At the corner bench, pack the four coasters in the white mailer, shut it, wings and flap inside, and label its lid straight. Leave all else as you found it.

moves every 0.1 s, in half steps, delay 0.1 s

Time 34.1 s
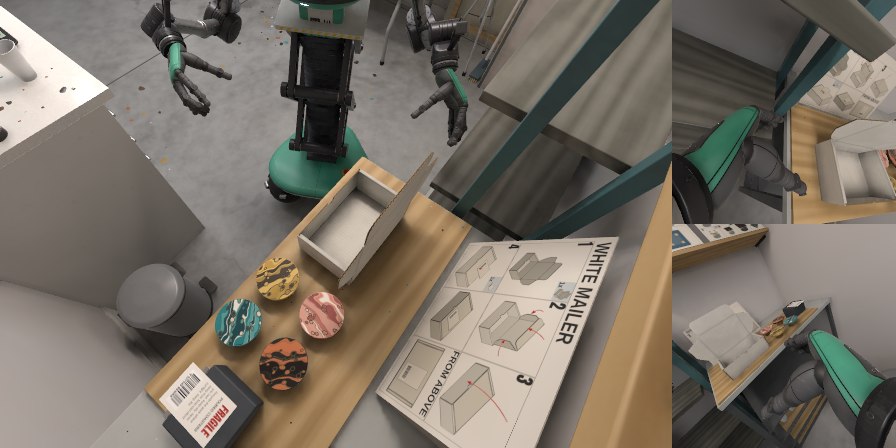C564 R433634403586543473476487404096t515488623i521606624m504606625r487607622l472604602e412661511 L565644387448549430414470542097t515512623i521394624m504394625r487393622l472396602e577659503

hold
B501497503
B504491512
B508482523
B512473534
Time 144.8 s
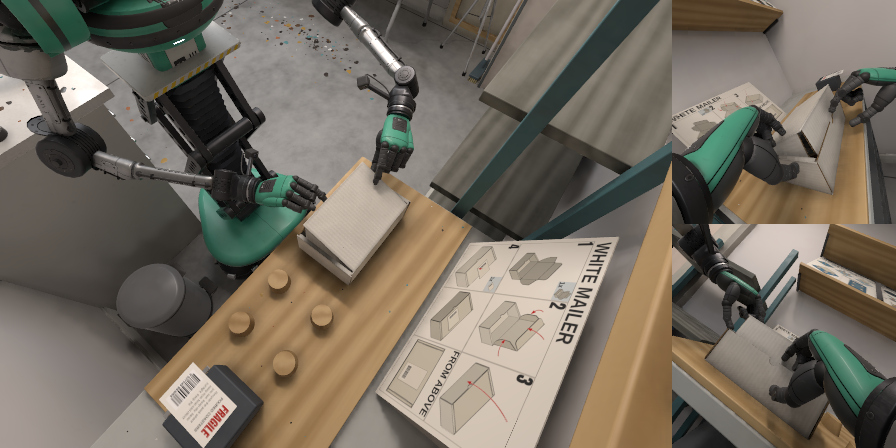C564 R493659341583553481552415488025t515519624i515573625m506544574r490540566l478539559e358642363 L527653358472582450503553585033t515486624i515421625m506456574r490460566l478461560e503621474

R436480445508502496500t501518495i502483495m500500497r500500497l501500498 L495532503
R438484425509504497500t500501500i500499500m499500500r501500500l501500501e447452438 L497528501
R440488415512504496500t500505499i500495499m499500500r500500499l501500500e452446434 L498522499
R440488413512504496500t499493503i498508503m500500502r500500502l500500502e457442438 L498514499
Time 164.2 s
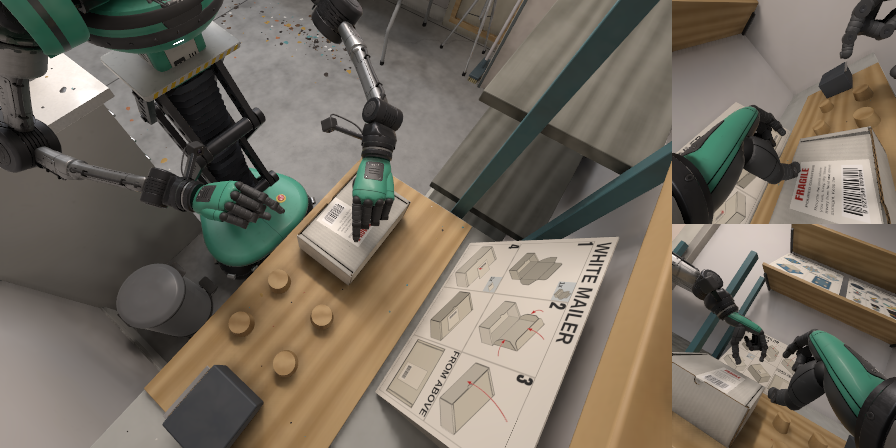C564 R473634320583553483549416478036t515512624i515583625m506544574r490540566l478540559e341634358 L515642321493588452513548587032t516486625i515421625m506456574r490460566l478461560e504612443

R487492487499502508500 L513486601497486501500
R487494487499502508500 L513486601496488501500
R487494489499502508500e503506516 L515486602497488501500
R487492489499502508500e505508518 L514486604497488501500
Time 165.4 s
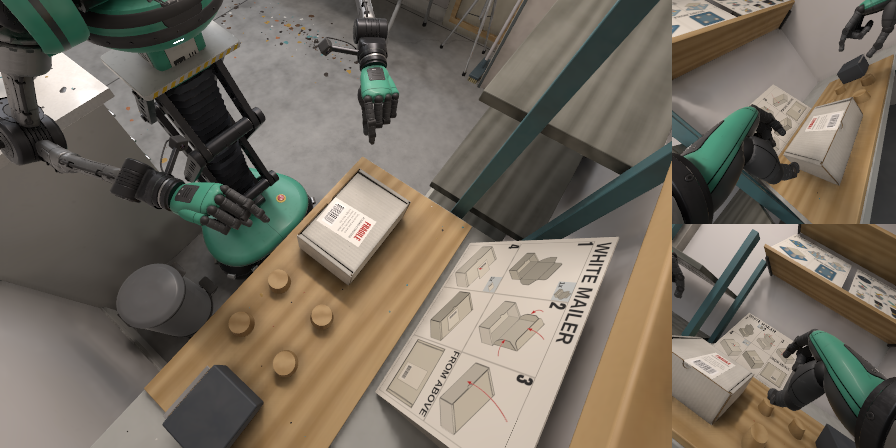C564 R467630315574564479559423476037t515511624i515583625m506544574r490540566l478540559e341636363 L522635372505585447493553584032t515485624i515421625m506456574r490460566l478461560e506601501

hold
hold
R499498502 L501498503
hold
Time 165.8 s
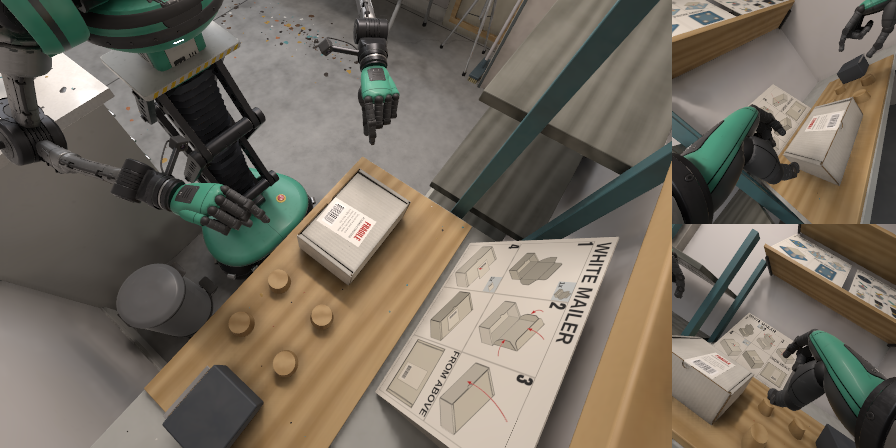C564 R467630315574564479559423476037t515511624i515583625m506544574r490540566l478540559e341636363 L522635372505585447493553584032t515485624i515421625m506456574r490460566l478461560e506601501

hold
hold
hold
hold
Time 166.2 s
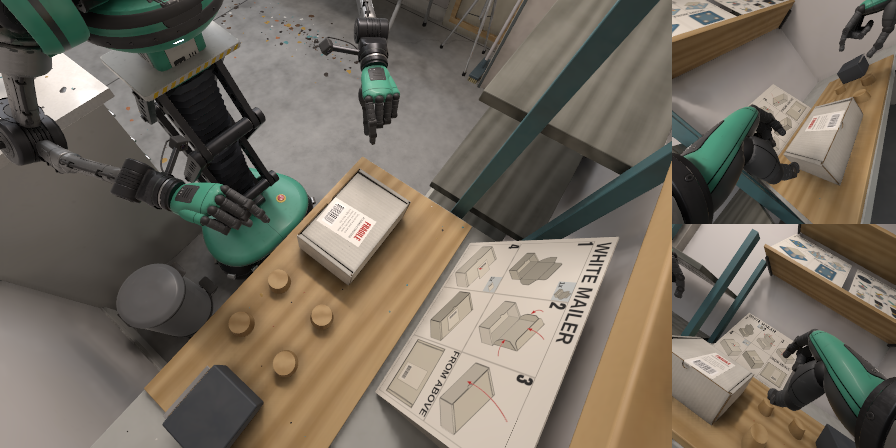C564 R467630315574564479559423476037t515511624i515583625m506544574r490540566l478540559e341636364 L523635372505585447493553585032t515485624i515421625m506456574r490460566l478461560e506601501

hold
hold
hold
hold
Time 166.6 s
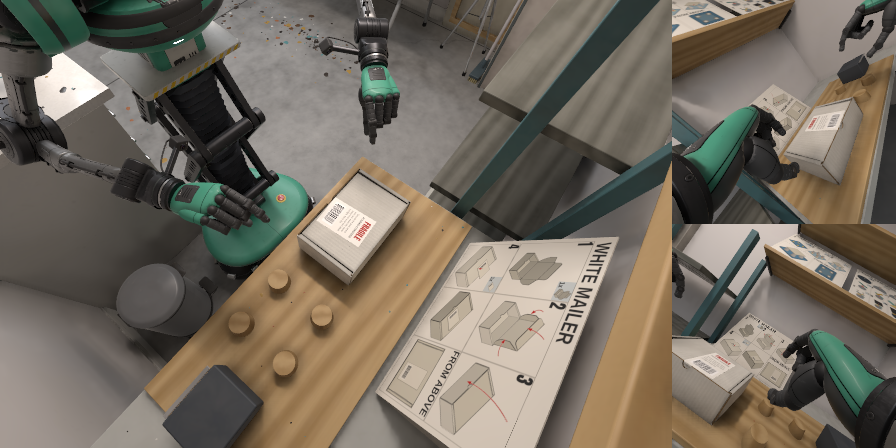C564 R467630315574564479559423476037t515511624i515583625m506544574r490540566l478540559e341636364 L523635372505585447493553585032t515485624i515421625m506456574r490460566l478461560e506601501

done
